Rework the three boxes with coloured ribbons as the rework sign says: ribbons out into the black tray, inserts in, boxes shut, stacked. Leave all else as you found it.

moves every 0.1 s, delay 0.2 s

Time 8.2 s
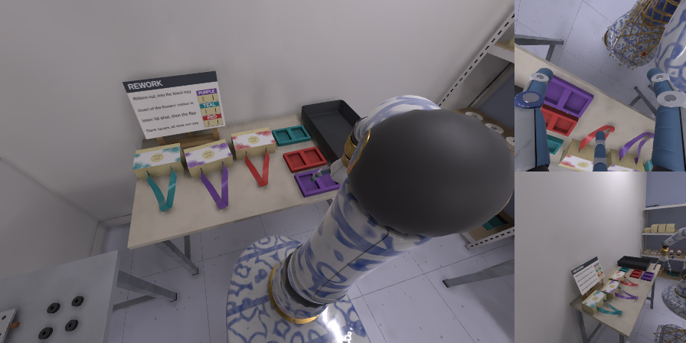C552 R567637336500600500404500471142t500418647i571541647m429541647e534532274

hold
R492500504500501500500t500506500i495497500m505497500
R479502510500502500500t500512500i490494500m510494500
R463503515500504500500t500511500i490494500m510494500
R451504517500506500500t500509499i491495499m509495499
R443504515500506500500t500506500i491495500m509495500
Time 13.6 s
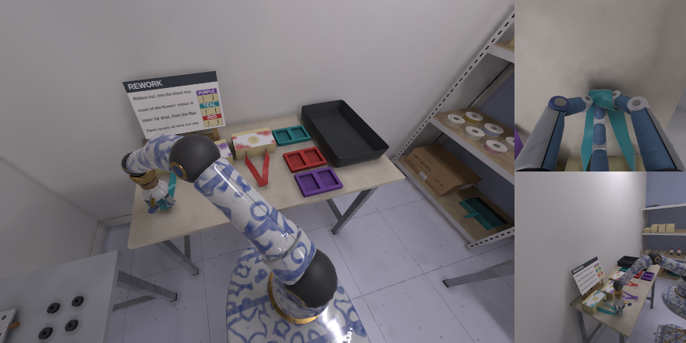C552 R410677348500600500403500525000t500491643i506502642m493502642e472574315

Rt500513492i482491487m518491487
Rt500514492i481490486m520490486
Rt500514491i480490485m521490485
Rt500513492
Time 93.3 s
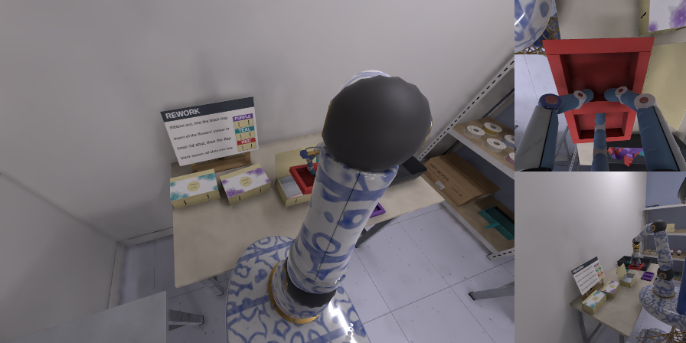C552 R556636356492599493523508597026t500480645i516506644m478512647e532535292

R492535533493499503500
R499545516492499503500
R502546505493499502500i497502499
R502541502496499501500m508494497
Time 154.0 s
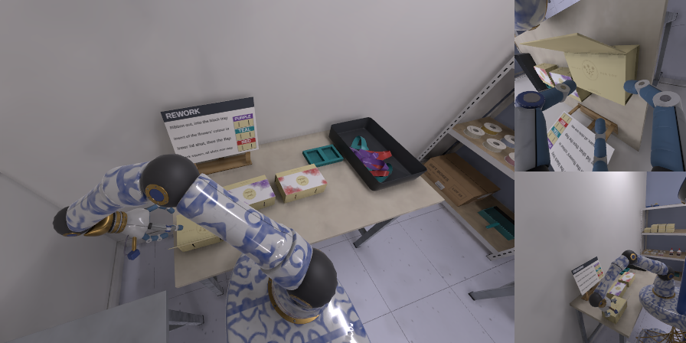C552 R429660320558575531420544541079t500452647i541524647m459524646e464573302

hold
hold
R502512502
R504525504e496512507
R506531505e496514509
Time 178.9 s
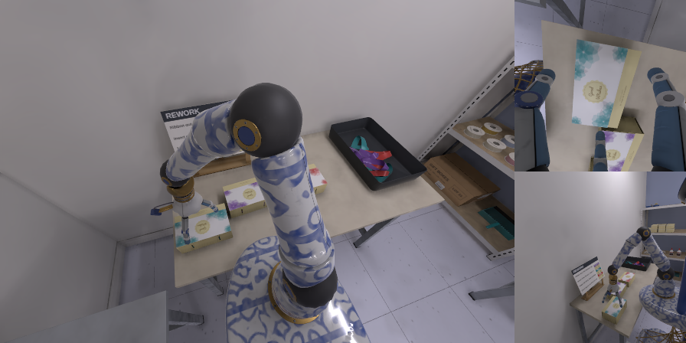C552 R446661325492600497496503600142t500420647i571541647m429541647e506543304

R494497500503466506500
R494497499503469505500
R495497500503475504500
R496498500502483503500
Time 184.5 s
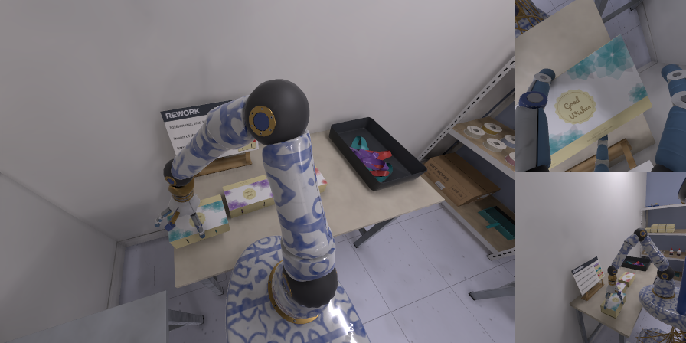C552 R441663325483598494426491566142t500420648i582548638m437543647e510546312

R503473504
R513472518500500499500
R524478534
R533487544
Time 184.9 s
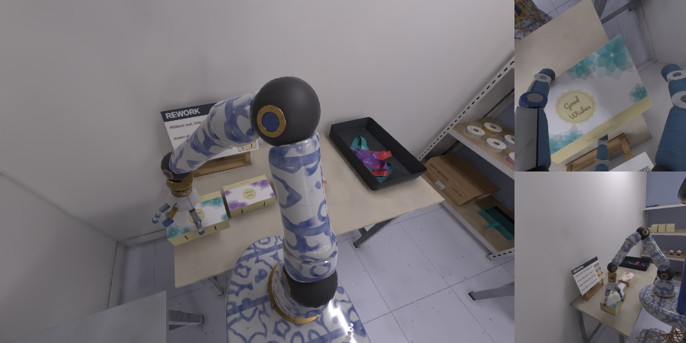C552 R442655327483598494426491566142t500420648i582548638m437543647e512544310

R539494546
R543498544500501499500
R546499542e524503509
R548499538
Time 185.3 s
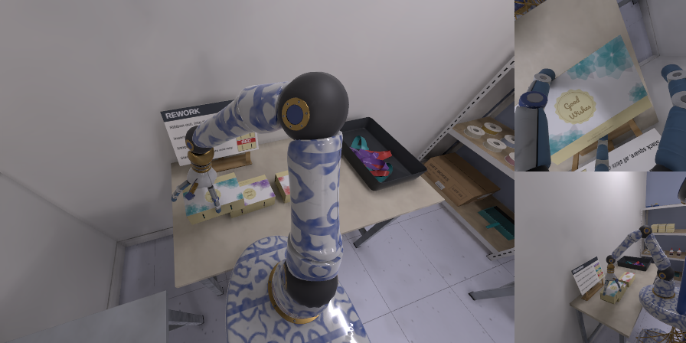C552 R457651345484598494426492566142t500420648i582548638m437543647e522543311

R550498536
R553497532
R555498528500501499500
R556498525
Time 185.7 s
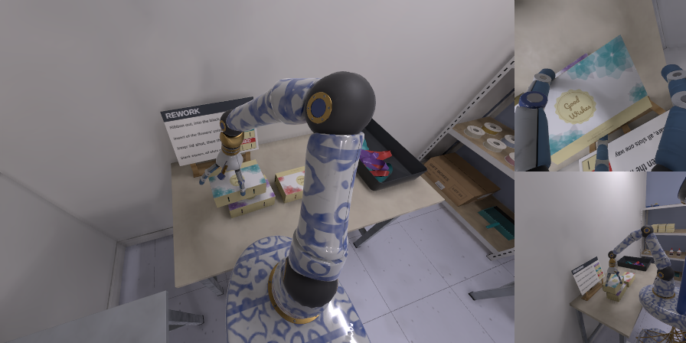C552 R479650361484598493426493567142t500420648i582548638m437543647e532544314

R557498523
R557498524500501499500
R555498527e525509507
R553498531500501500500e525513511
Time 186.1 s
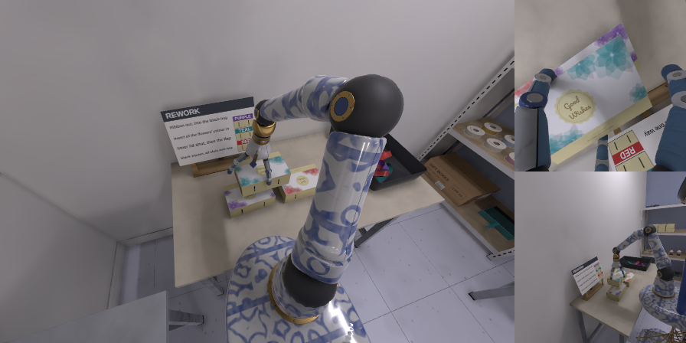C552 R503650372484598493427493568142t500420648i582548638m437543647e542545314

R551497534e523516514
R548497534500501500500e520518516
R545498532500501500500
R535499525
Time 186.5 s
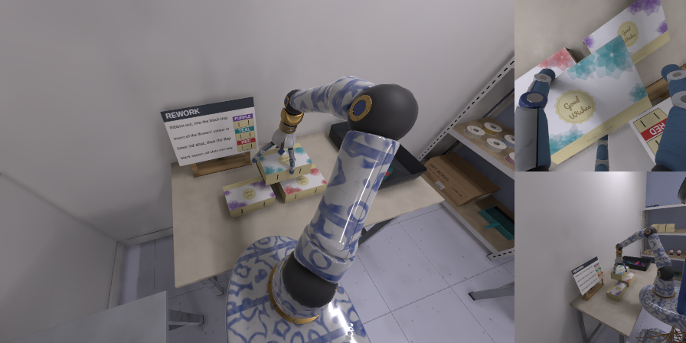C552 R526649385483598492427493568142t500420648i582548638m437543647e553550318

R524499517
R512499509
hold
hold
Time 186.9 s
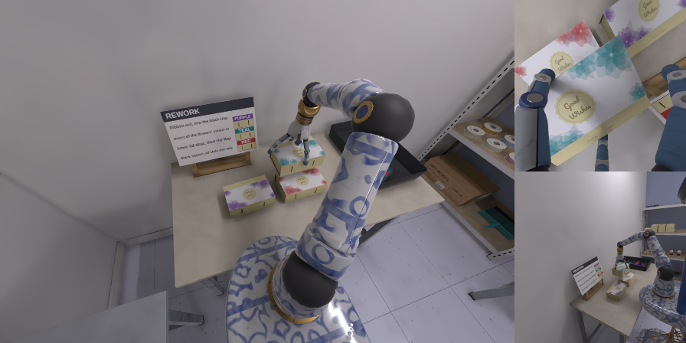C552 R540649394483598492428493569142t500420648i582548638m437543647e559557324

hold
hold
R504504488
R509508475
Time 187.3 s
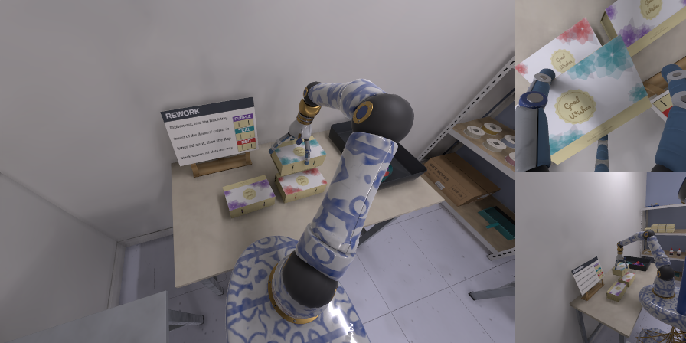C552 R540649395483598492428493569142t500420648i582548638m437543647e559558324

R512510468500500501500
R512512468
R508516476
R505518485
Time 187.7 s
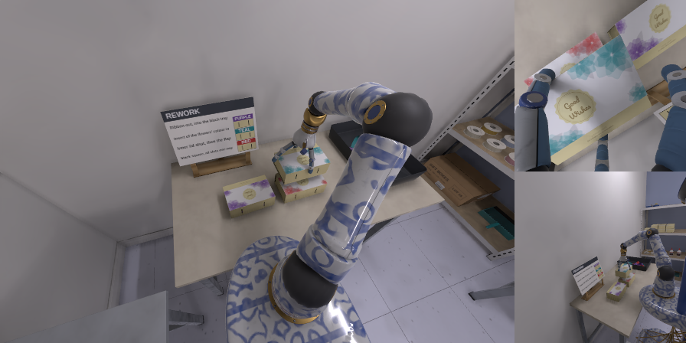C552 R544653384482598492428492569142t500420648i582548638m437543647e561554319

R502515493
R501510498
R500505500
hold
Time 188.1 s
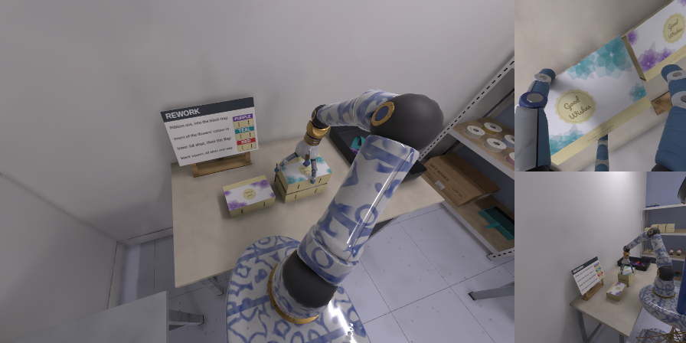C552 R545660378482598492428492569142t500420648i582548638m437543647e563553316

hold
Rt500507503m508492503
R500499500t500502501m503497501
R500498500t500500499m499500500
R500497500t500499499i501501499m499500500
R500491500t500499499i502501498m498500500
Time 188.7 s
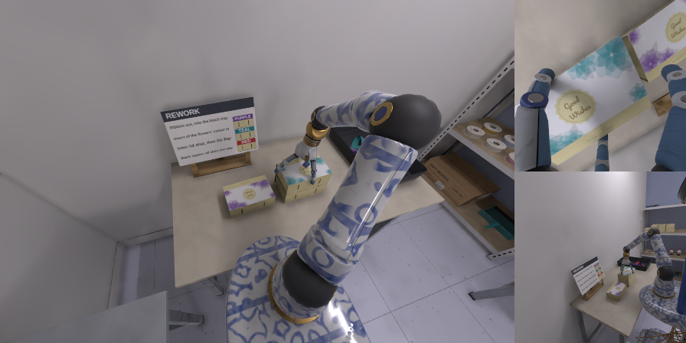C552 R546661379482598492428493569142t500419648i582548638m437544647e563554317

R500482500t500497499i503502497m498500501
R500471500t500492496i506503496m493502499
R500464500t500486491i511506492m483506491
R500465500t500487492i508504495m485504491
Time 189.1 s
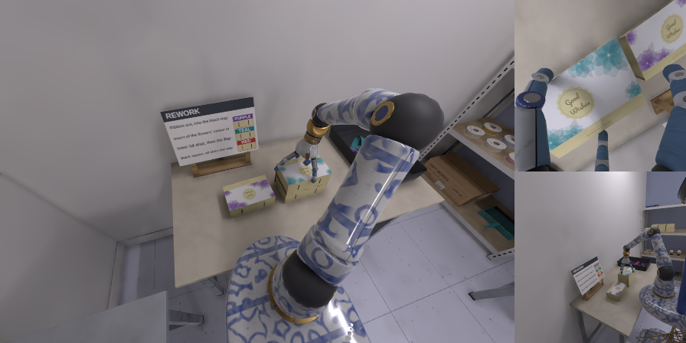C552 R545656379482598492428493569142t500418647i584549637m434544646e562552315

R500474499t500492494i503502497m489503492
R500486500i498499501m494501496
Ri496498502m497500498
Ri497498502
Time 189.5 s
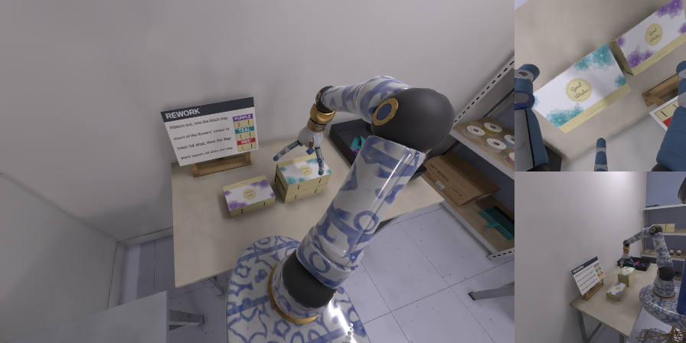C552 R546643379482598492428493569142t500404638i593554631m419549639e559547310

Ri497498502
Ri497498503
Ri496497503
R498500499t500502501i498499501m501499501
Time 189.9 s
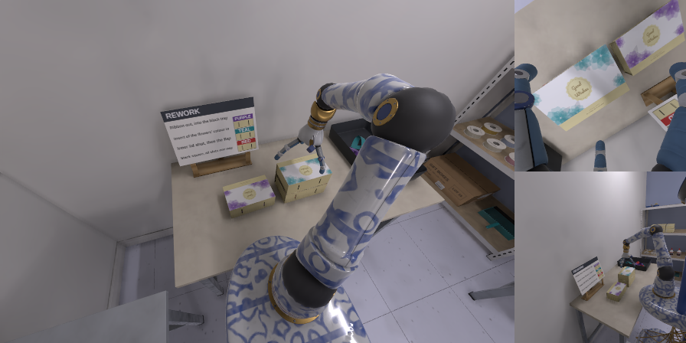C552 R545642379482598492428493569142t500403637i588551634m416549637e558547309

R487503496i496498503
R473508492t500503502i496498503m503498502e494497498
R458512488501499500500t500500501i499499501m501500501
R449514484501498500500t500501501i498499501m502499502
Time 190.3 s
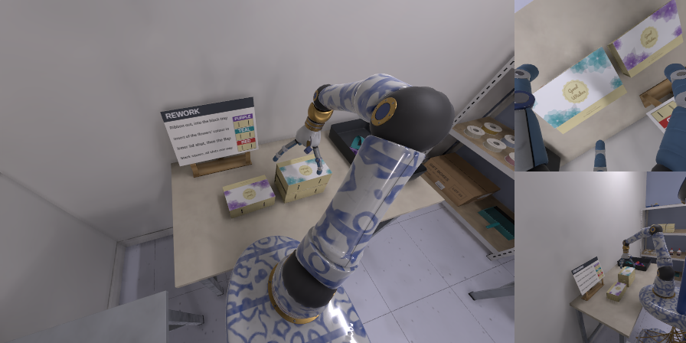C552 R542643377482598492428493569142t500404638i584549637m417548638e558547309

R443515484501498500500t500499499i501500500m499500500
R442516485500498500500i500500501
R442516485500498500500
R443515485501498500500
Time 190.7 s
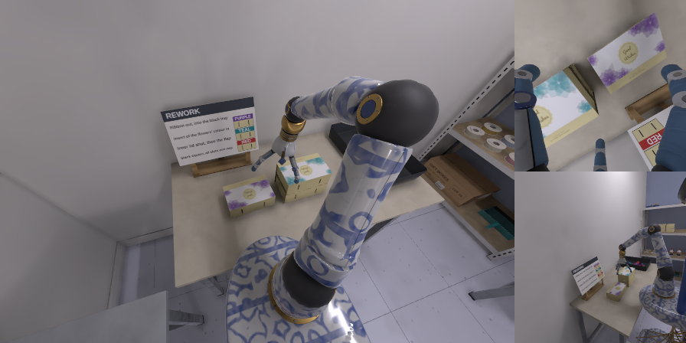C552 R519649372483598493426492567142t500405639i583548638m418547639e551544309

R445515483
R449514482501499500500e482504511
R461511485i500500499e486503509
R474507489
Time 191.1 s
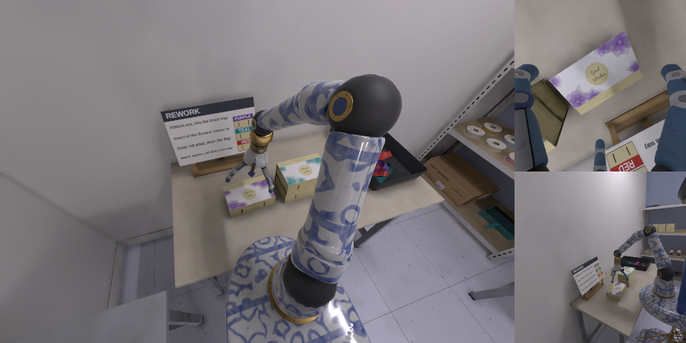C552 R495656365484599493425492565142t500404638i583548639m417547638e542545314

R486503494500499501500
R496501498
hold
R501500500
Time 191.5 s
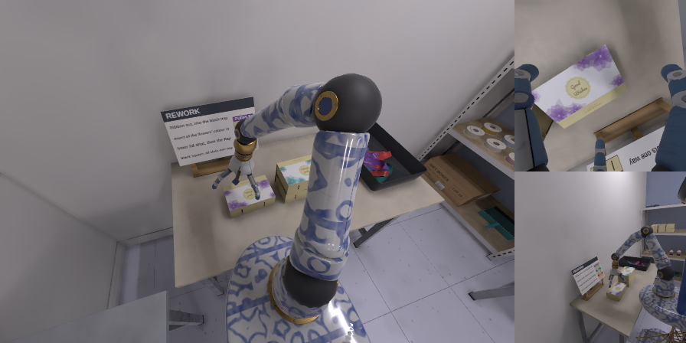C552 R485659361484599494424492564142t500404638i583548638m417547638e537546317

hold
hold
R500514500
R500529501
R500536501
